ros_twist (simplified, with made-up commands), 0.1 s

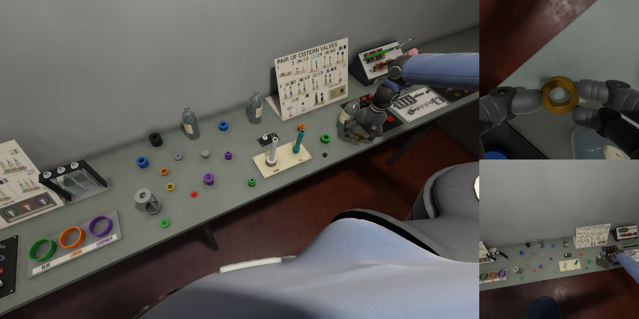R 554 -784 50, 0 0 -100, 62 78 0, 31, tips 0 -28 159, 15 26 160, -15 24 160. Base. Head -21 57. Camera 121 -37 889, 51 -19 -84, -36 -93 -1

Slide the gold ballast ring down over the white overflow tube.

twist: {linear: {x: 0.006, y: 0.026, z: 0.014}, angular: {x: 0.00, y: 0.00, z: 0.00}}
gripper: {position: 0.016}
thumb: {thumb_x: 0.000, thumb_y: 0.000, thumb_z: 0.000}
index: {index_x: 0.000, index_y: 0.000, index_z: 0.000}
middle: {middle_x: 0.000, middle_y: 0.000, middle_z: 0.000}
cmd_vel: {linear: {x: 0.000, y: 0.000}, angular: {z: 0.00}}
head: {pan: 0.00, tilt: 0.00}
